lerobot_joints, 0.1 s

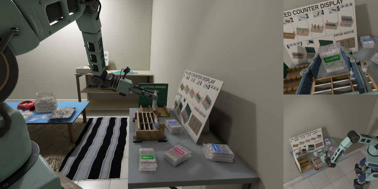R joints -28 56 10 92 -89 77 -38, 640 105 189, 61 -72 -33, -75 -66 5, 56. Torso joints 406. Base. Camera 43 -283 400, 76 58 -28, 61 -79 3
{"j1.pos": -27.9, "j2.pos": 55.9, "j3.pos": 9.6, "j4.pos": 91.7, "j5.pos": -89.5, "j6.pos": 76.7, "j7.pos": -37.8, "grip.pos": 41, "t1.pos": 405.7, "forward.pos": 0.0, "left.pos": 0.0, "turn_left.pos": 0.0}

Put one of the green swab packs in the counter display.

{"j1.pos": -30.5, "j2.pos": 61.9, "j3.pos": 7.2, "j4.pos": 91.4, "j5.pos": -92.5, "j6.pos": 78.7, "j7.pos": -29.3, "grip.pos": 39, "t1.pos": 405.8, "forward.pos": 0.1, "left.pos": 0.2, "turn_left.pos": 0.0}
